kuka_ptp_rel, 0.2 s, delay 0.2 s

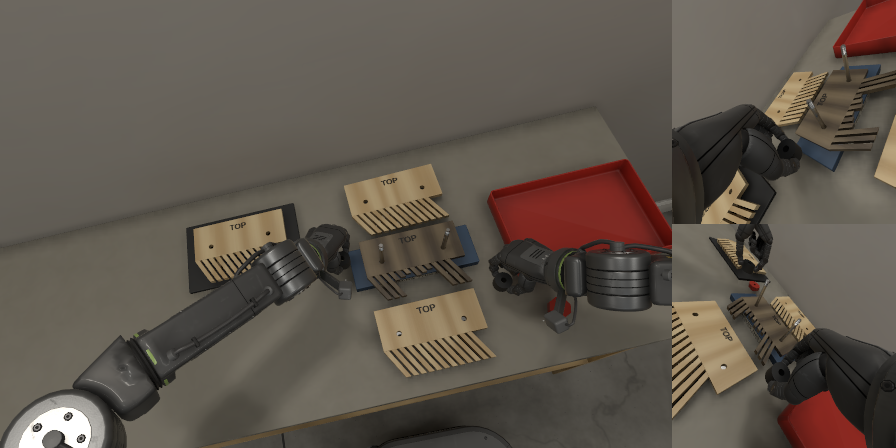R joints 108 59 -119 132 58 -45 62, 438 -128 101, -5 11 -99, 89 46 0, 12, tips 14 22 104, 12 56 105, 6 38 52, -9 36 47, -18 35 42. L joints 109 47 -122 109 75 -36 46, 534 129 100, -6 -11 -99, -89 46 0, 13, tips 12 -21 104, 13 -57 105, 5 -38 54, -9 -36 49, -18 -35 44. Torso joints 674. Base. Camera 253 107 814, 44 3 -90, -17 -98 -11

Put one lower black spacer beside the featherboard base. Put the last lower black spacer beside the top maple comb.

R: PTP_REL {A1 -4.59, A2 1.33, A3 -0.59, A4 0.90, A5 -7.01, A6 -0.99, A7 3.62}
R: GRIP(0.0)
L: PTP_REL {A1 -3.61, A2 0.60, A3 0.53, A4 -0.79, A5 -5.22, A6 0.28, A7 3.83}
L: GRIP(0.0)
